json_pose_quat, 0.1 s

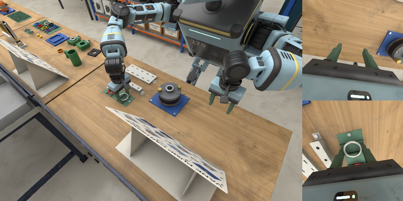R 608 -209 845, 0 0 -100, 100 1 0, 54. L 470 248 962, 1 1 -100, -1 -100 -1, 64. Base. Camera 939 324 1522, -45 -44 -77, -64 77 -7
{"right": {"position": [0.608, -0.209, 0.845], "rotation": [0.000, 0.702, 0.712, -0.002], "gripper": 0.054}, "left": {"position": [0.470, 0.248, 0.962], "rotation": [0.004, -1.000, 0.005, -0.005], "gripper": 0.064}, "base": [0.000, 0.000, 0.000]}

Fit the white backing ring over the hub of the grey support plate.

{"right": {"position": [0.602, -0.200, 0.871], "rotation": [0.000, 0.689, 0.724, -0.002], "gripper": 0.044}, "left": {"position": [0.469, 0.249, 0.962]}}
